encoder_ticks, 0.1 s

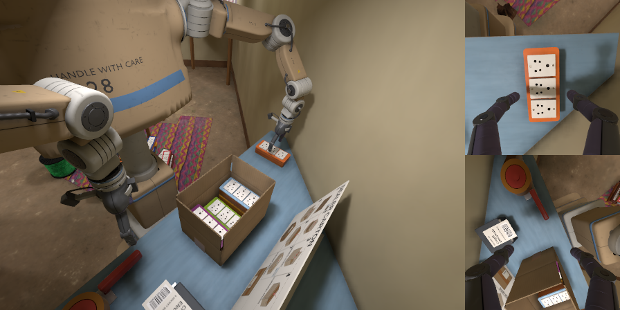R joints 101 13 -110 127 -70 -2 47, 261 -136 263, 0 -1 -100, -91 42 0, 95, tips 0 -56 146, 0 55 146. L joints 74 66 -126 77 -45 6 18, 254 550 84, -11 -1 -99, -7 100 0, 78, tips 0 49 146, 0 -46 147. Torso joints 722. Base. Camera 588 -173 741, -45 55 -70, 73 68 7
3193,2191,796,3494,1254,2025,2585,95,0,-56,146,0,55,146,2893,2800,614,2920,1536,2114,2257,78,0,49,146,0,-46,147,722,0,0,2048

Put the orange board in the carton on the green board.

3193,2191,796,3495,1254,2025,2585,95,0,-56,146,0,56,146,2838,2763,617,2866,1580,2132,2260,79,0,48,146,0,-48,147,722,0,0,2048
